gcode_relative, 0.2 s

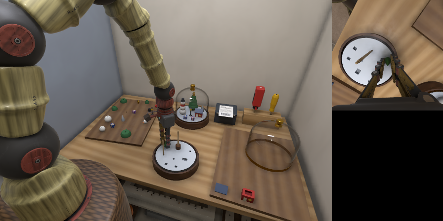R 465 -185 64, -1 0 -100, 80 60 0, 19. Base. Camera -164 -379 668, 81 24 -54, 27 -96 -3

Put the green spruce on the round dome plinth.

G91 G1 X0.1 Y0.7 Z-2.1 A0.0 B0.0 C0.0 S9.4
